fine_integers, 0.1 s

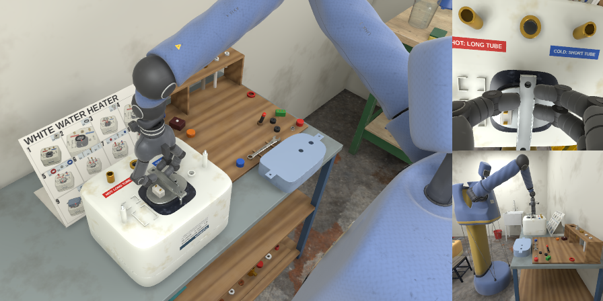R 649 90 242, 4 -8 -100, 8 -99 8, 16, tips 0 -21 158, 15 17 159, -15 18 160. Base. Camera -12 527 1113, 50 -52 -70, -67 -74 7
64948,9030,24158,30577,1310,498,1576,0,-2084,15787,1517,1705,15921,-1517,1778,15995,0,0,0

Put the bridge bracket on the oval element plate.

64972,8901,23618,30493,1265,563,95,0,-930,15204,1517,905,15602,-1517,593,15395,10,-12,3
